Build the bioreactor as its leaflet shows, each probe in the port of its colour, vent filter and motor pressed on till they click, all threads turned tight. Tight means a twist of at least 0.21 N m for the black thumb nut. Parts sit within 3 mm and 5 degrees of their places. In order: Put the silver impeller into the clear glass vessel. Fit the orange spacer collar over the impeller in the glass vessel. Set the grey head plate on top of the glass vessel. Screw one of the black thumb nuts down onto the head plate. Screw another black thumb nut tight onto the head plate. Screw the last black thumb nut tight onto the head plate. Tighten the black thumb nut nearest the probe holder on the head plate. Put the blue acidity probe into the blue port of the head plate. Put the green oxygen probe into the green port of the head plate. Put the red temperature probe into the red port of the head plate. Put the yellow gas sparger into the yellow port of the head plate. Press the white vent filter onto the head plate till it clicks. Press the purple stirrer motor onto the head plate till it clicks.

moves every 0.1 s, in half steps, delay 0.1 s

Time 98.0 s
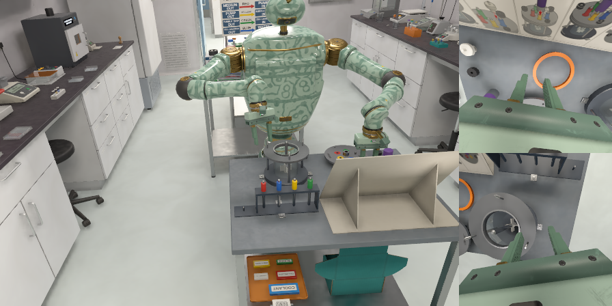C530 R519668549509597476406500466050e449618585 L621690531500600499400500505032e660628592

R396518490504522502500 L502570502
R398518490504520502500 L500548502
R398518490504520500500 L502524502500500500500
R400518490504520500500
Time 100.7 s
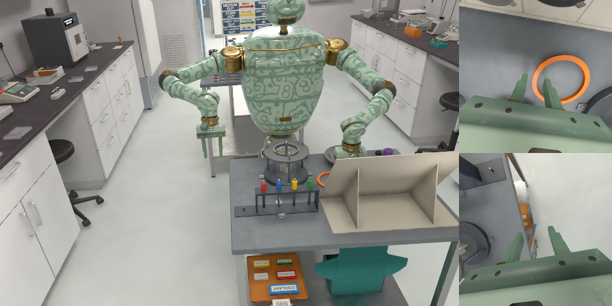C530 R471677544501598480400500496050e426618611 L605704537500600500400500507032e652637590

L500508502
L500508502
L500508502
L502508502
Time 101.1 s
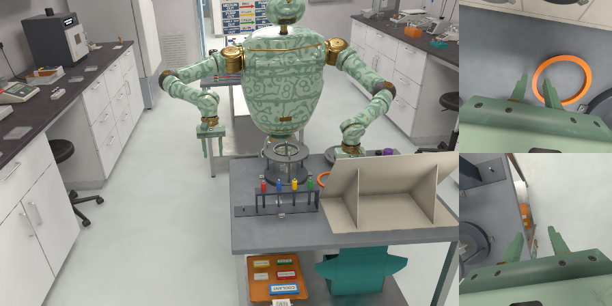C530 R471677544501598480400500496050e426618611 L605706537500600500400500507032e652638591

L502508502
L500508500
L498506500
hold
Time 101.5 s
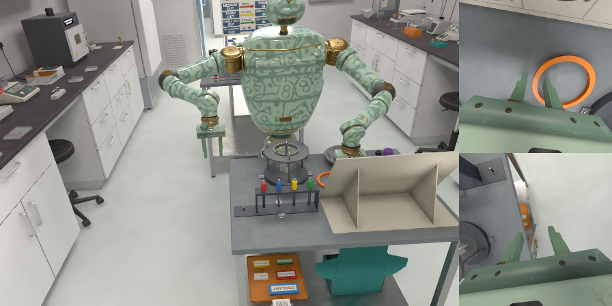C530 R471677544501598480400500496050e426618611 L605708537500600500400500507032e651639591

hold
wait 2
L500500502500500500468
hold
hold
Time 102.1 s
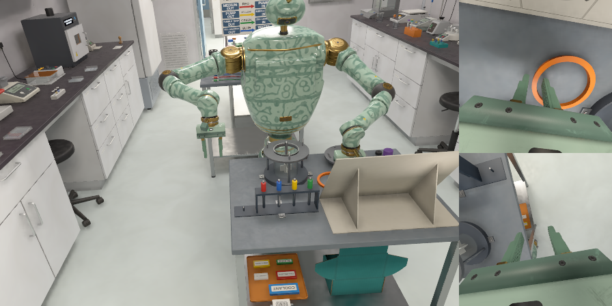C530 R471677544501598480400500496050e426618611 L605708537500600500400500507011e651639591

L502498500
hold
L500498500
hold
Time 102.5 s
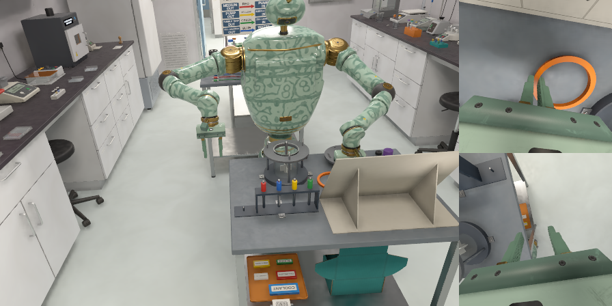C530 R471677544501598480400500496050e426618611 L605708537500600500400500507009e651639591

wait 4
L500498502
hold
hold
L500472500500502500500
L500444500500504500500
L500418500500508500500
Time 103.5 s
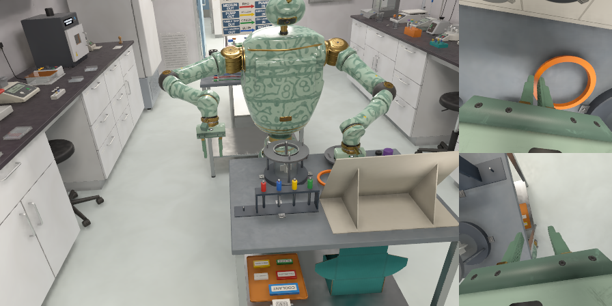C530 R472677544501598480400500496050e426618611 L605704537500600499400500508009e652638591

L500402500502514500500
L498394500502518500500
L494394500502518500500
L480396503500518500500
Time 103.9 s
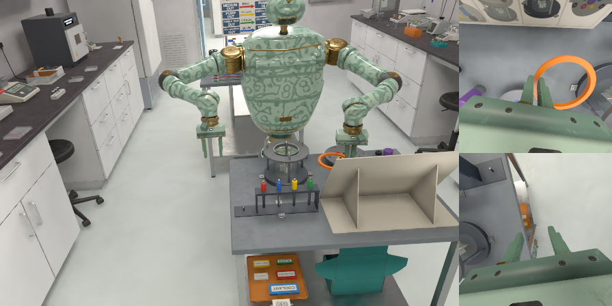C530 R471677544501598480400500496050e426618611 L604683537500600499402500519009e655628589

L460404506500520500500
L433426511502522500500
L411448514502522500500
L399466516500522500500
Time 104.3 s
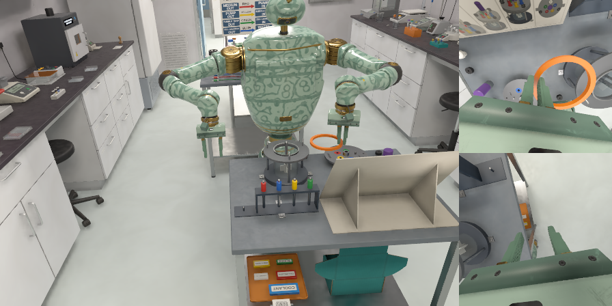C530 R472677544501598480400500496050e426618611 L593665539500600500406501534009e652616584

L397478518500522502500
L397484518500520502500
L397488518500518502500
L407510516500516500500e426516487
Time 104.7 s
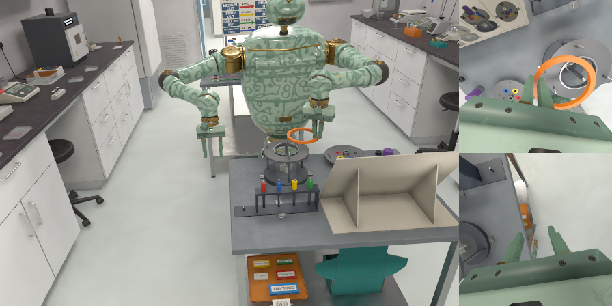C530 R472677544501598480400500496050e426618611 L571660543500600500413500549009e636612578

L425534513498514500500
L456546508498510502500
L486546503500506502500
L500540502
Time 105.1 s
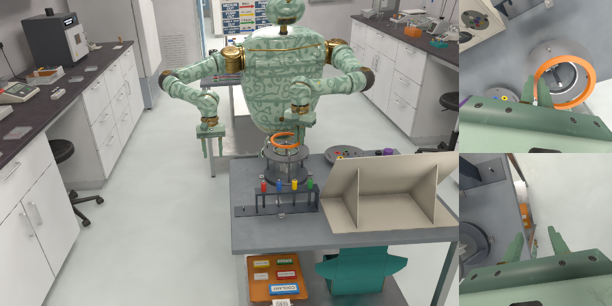C530 R471677544501598480400500496050e426617611 L557667545500600500418500557009e622617575

L502530502
L500514502
L500502500
hold
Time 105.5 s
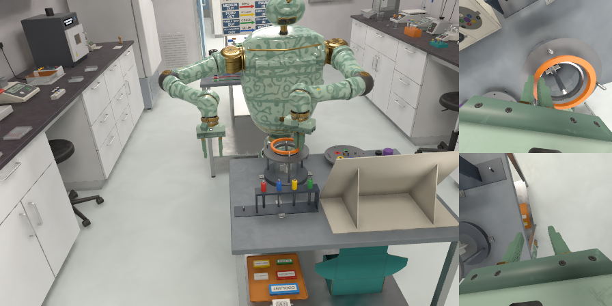C530 R471677544501598480400500496050e426617611 L557673545500600500418500557009e622622576

hold
hold
L502502504
L502506506
L502508506
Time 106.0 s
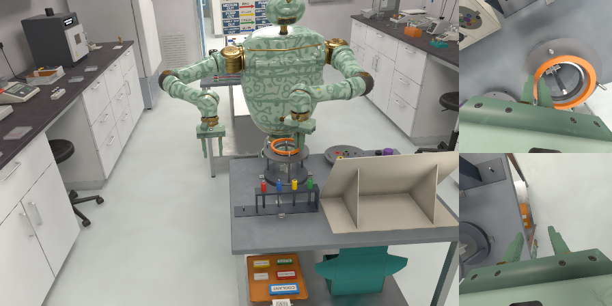C530 R471677544501598480400500496050e426617611 L557673545500600500418500557009e622622576

L502508504
L500510502
L500510500
L500510500
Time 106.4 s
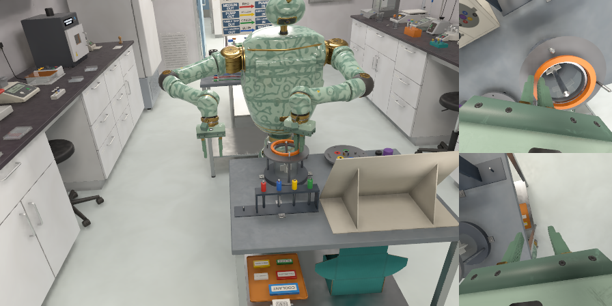C530 R471677544501598480400500496050e426617611 L557676546500600500418500557009e622623576

hold
hold
L500498502
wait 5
L500500500500500500515
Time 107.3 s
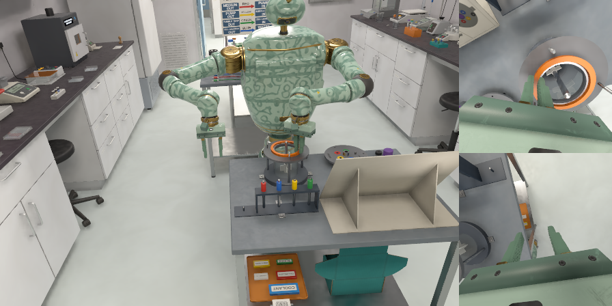C530 R471677544501598480400500496050e426617611 L557677546500600500418500557009e622624577

hold
hold
hold
L500484502
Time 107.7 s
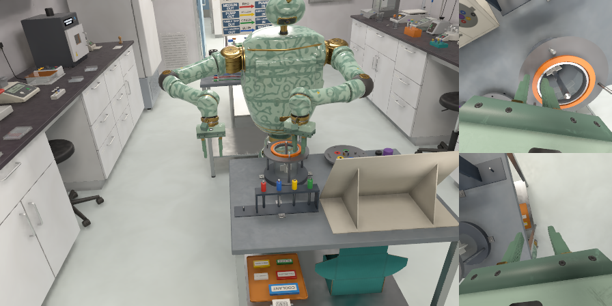C530 R471677544501598480400500496050e426617611 L557677546500600500418500557024e622624577

L500458502
L516440509498492500520
L541438524500480500500
L567458537500470500500
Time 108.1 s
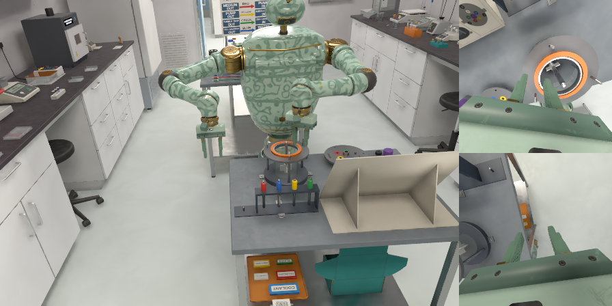C530 R471677544501598480400500496050e426617611 L559667547500600499416501554044e624619576

L586490548500464500500
L594512554502462500500
L596518556502458500500e600502540
L598518556502456500500e596504548
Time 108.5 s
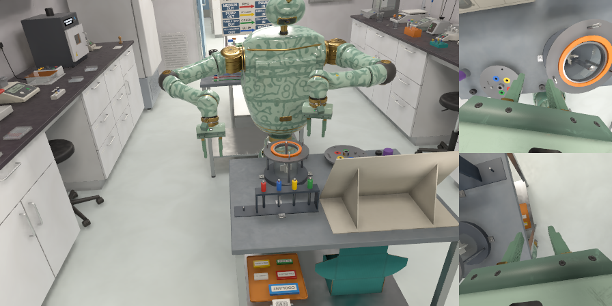C530 R472677544501598480400500496050e426617611 L578665558500600499404500529044e644613580

L598518556502456498500e592500554
L596520556502456498500
L596524556502456500500
L590538552502456500500
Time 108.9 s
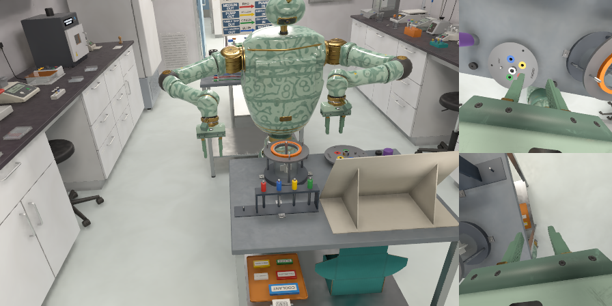C530 R471677544501598480400500496050e426618611 L599670570500600499400500496044e664613592

L578558545502460498500
L559576534502464498500
L535588521500470500500
L518582511500478500500
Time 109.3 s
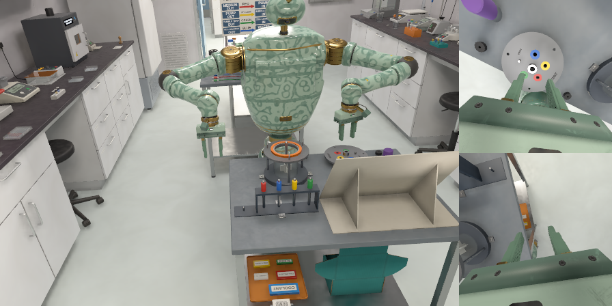C530 R472677544501598480400500496050e426617611 L614684578500600500406500466044e678618607

L508562506
L502538502498496500500
hold
L498502500500500500500
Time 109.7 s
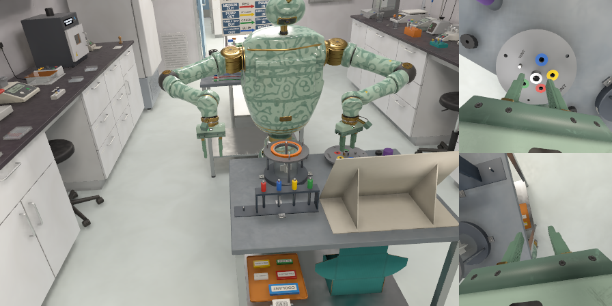C530 R471677544501598480400500496050e426617611 L615696579500600500409500459044e678625610

hold
L500498500
hold
hold
hold
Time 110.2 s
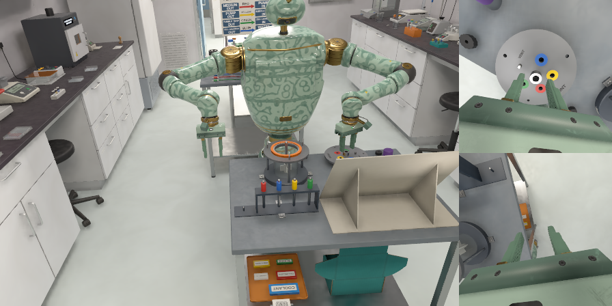C530 R472677544501598480400500496050e426617611 L615696579500600500409500459044e678625610

L500502502
L500506502
L498510502
L498510502
L500510502
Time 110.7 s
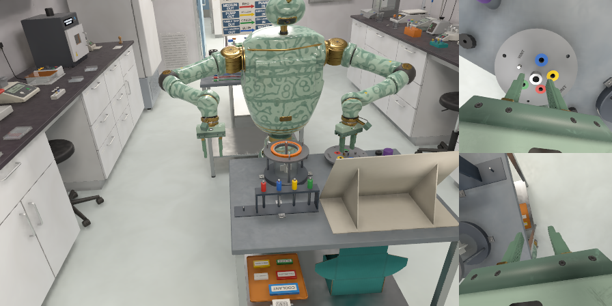C530 R472677544501598480400500496050e426617611 L615697579500600500409500459044e678626610

L500510502
L500510500
L500510500
L500510502
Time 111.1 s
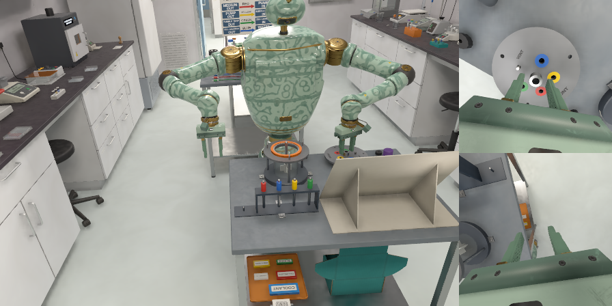C530 R472677544501598480400500496050e426617611 L615699579500600500409500459044e678627610

L500510502
L500508500
hold
hold
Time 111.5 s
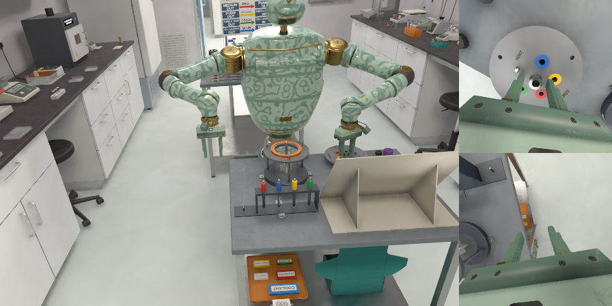C530 R471677544501598480400500496050e426617611 L615702579500600500409500459044e677628610

hold
L500498502500500500460
L500500502500500500460
L500500500500500500465
hold
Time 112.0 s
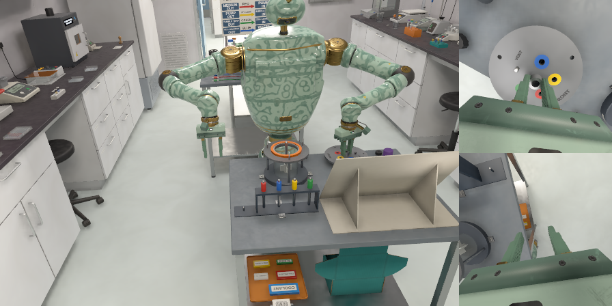C530 R471677544501598480400500496050e426617611 L615702579500600500409500459023e677628610

hold
hold
L500474500500502500500
L500446500500508500500
L498418498500518500500
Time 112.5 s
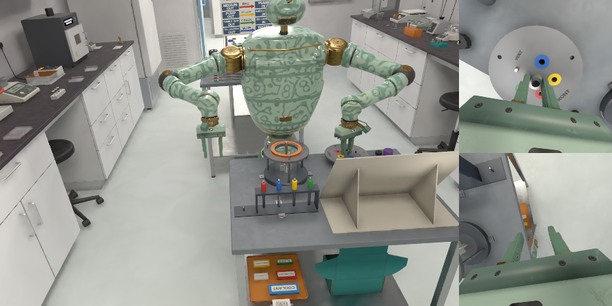C530 R472677544501598480400500496050e426618611 L615698579500600500408500460024e678627610

L496398500500528500500
L490390500498536500500
L480394497500540500500
L458404496500544500500
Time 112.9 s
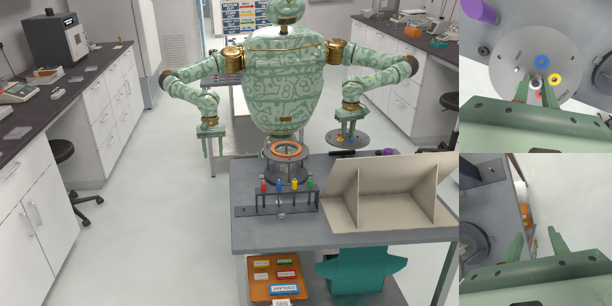C530 R472677544501598480400500496050e426617611 L614677579500600500401500483024e679618609

L434416497500546500500
L414438499500548500500
L402458498500550500500
L398474498500550502500
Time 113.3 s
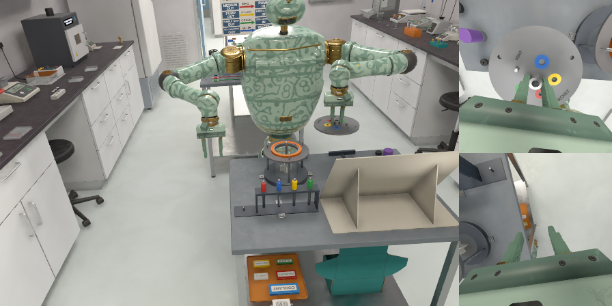C530 R471677544501598480400500496050e426617611 L599662579501600500402501519024e670609597

L396484498498550502500e408506436
L394488498498552502500
L394488500500550502500
L394488500500548502500
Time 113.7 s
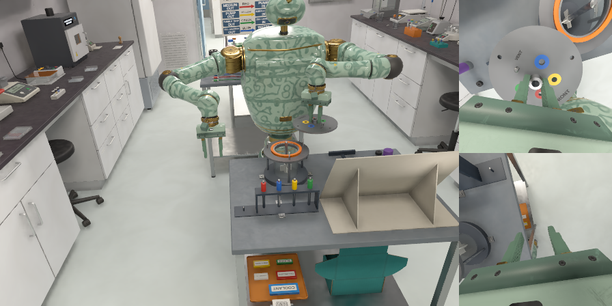C530 R472677544501598480400500496050e426618611 L576660578501600500417501555024e650608583

L394488500500548500500e395510468
L394490500500544500500
L394490498498542502500
L400490498498536502500
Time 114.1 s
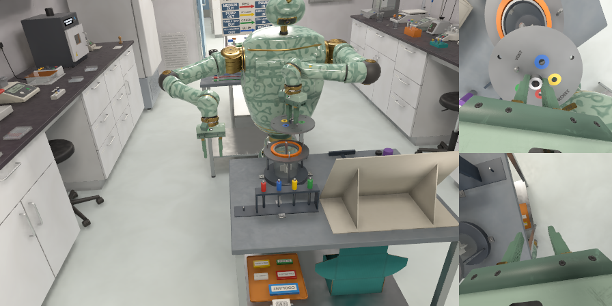C530 R471677544501598480400500496050e426618611 L553658577501600500441500581024e627610575

L410494500500530502500e410516500
L438510501500522502500e436530505
L468522501498514502500e470528505
L490516500498508502500
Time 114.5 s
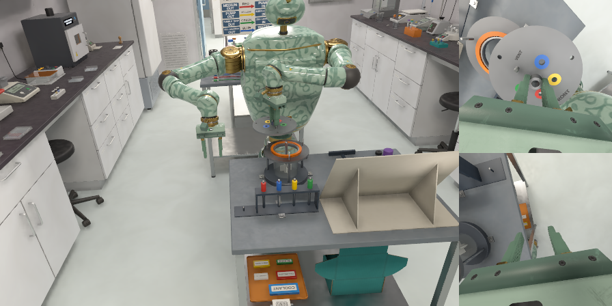C530 R471677544501598480400500496050e426617611 L536659577500600500459500591024e608613575

L498504500500502500500
hold
hold
hold
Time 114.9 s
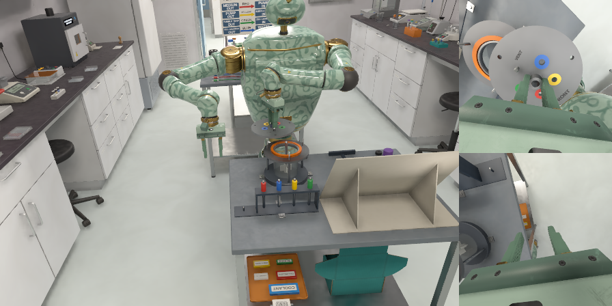C530 R471677544501598480400500496050e426617611 L535661577500600500461500592024e606616576

hold
L513496479
L524498453
L533498435
L535498429500498502500
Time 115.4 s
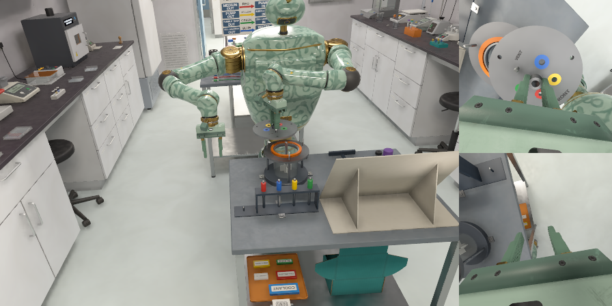C530 R471677544501598480400500496050e426617611 L538661572500600500461500592024e609616575

L535500431
L530506441500498500500e514518503
L520512463
L509516484
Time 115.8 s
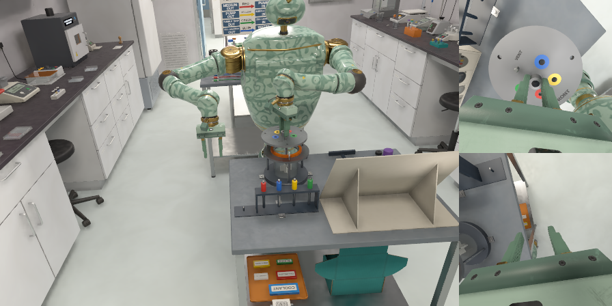C530 R471677544501598480400500496050e426617611 L545663556499600500460499592024e614619575

L502510496
hold
hold
hold
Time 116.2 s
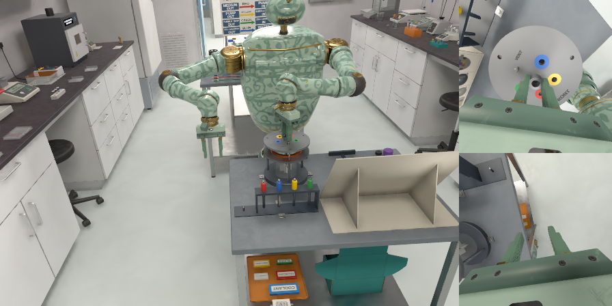C530 R471677544501598480400500496050e426617611 L546666554499600500460500592024e614622576

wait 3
L498496504
L498500504
L500504502
L502506500
L502506500
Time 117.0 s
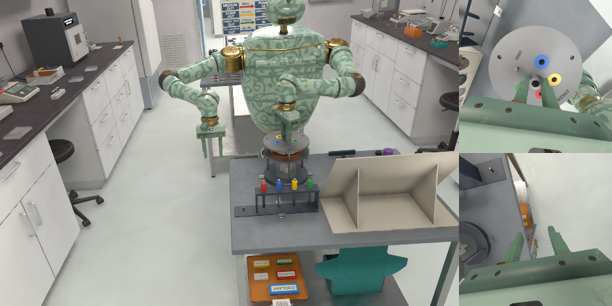C530 R471677544501598480400500496050e426617611 L546666554499600500460500592024e614622576

L500506502
L500506502
L500506502
L500506502
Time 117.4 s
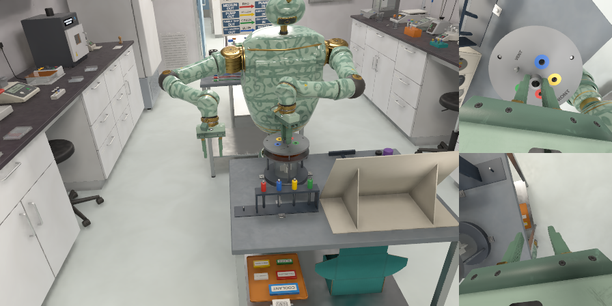C530 R471677544501598480400500496050e426617611 L546669554499600500460500592024e614624576

L500506502
L500506502
L502506502
L502506502
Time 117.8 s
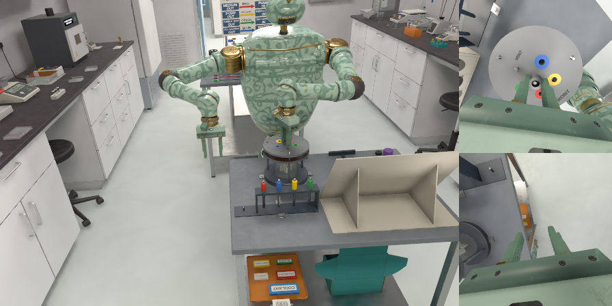C530 R471677544501598480400500496050e426617611 L546671554499600500460500592024e614626577

L500508502
L500510502
hold
L500496502500500500500
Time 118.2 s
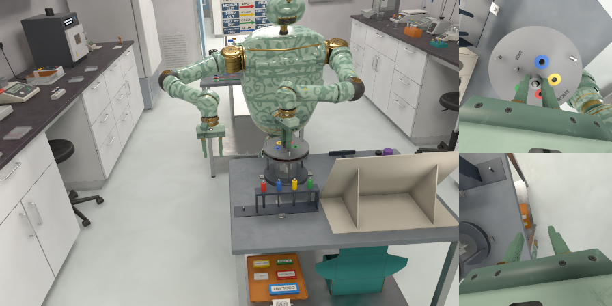C530 R471677544501598480400500496050e426617611 L546673554498600500460500592024e614627577

hold
hold
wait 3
L502496502500500500516
L502498502500500498500
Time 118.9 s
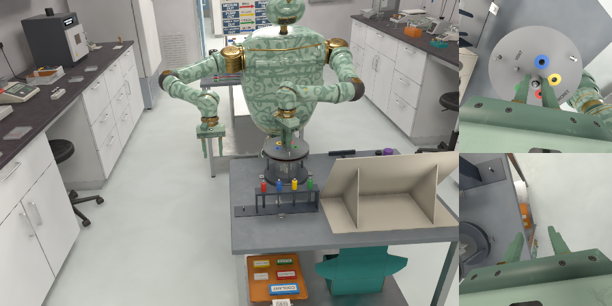C530 R471677544501598480400500496050e426617611 L546673554498600500460500592024e614627577

hold
hold
hold
L500484500
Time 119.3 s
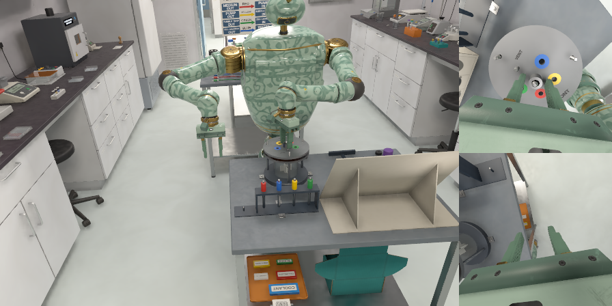C530 R471677544501598480400500496050e426617611 L546673554499600500460500592040e614627577

L500458500500500500506
L518442499500494500500
L546442498500482500500
L572470495500474500500
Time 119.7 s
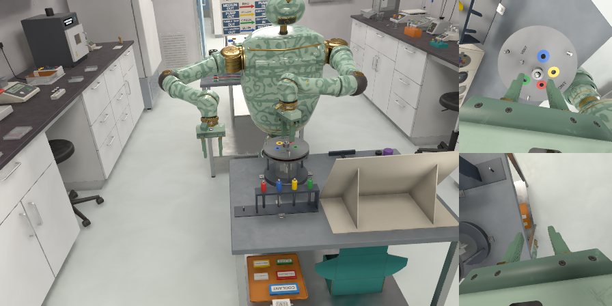C530 R471677544501598480400500496050e426617611 L549664554499600500457500590046e616621576

L592506492502470500500
L602528490502466500500e591520520
L606534490500464500500e591526526
L604532492500462500500e587520532
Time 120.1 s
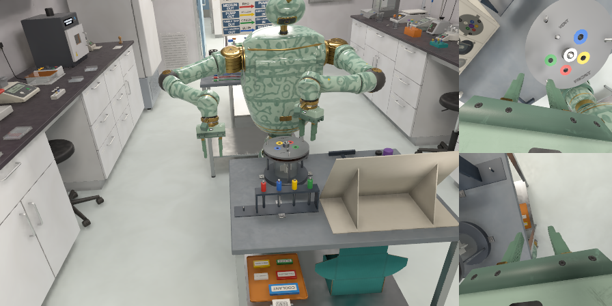C530 R471677544501598480400500496050e426617611 L569666552499600500436500577046e633619578

L604532492502460498500e581514535
L604532492502458498500e576512539
L604534492500458498500e572514543
L604532492500458498500
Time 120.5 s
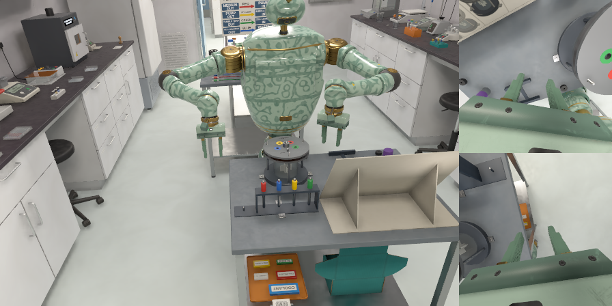C530 R471677544501598480400500496050e426617611 L592673550499600500415499553046e652623586

L604532492500456500500
L604532492500456500500
L604532492500456498500
L604532492500456498500
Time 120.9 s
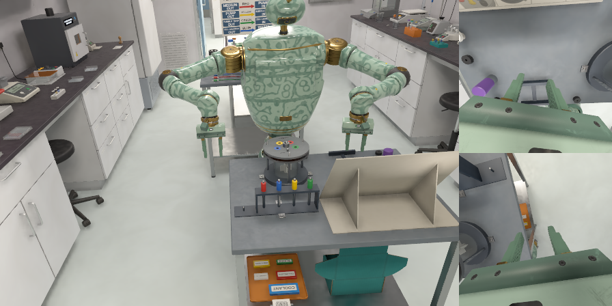C530 R471677544501598480400500496050e426617611 L615680548499600500402499522046e666625597

L604532492500458500500
L604532492500460500500
L602532492500462498500
L602532492500464498500
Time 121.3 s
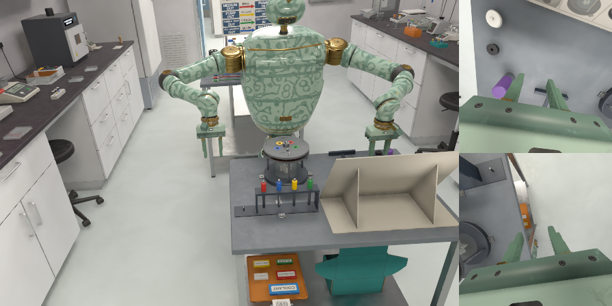C530 R472677544501598480400500496050e426617611 L638688546499600501401499490046e675626606

L604530492500466498500
L598534494500470500500
L588538494498474500500
L562540497498482498500
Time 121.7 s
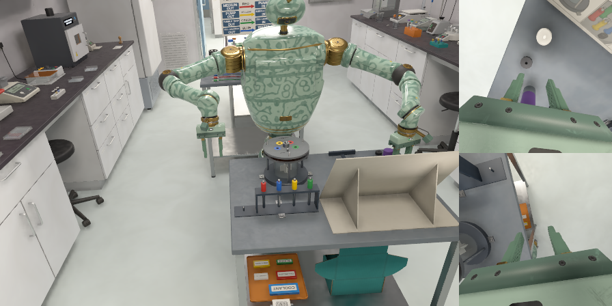C530 R472677544501598480400500496050e426617611 L661696544499600501406499465046e679627612

L526542499500490498500
L504530500
L500512502
L498502500
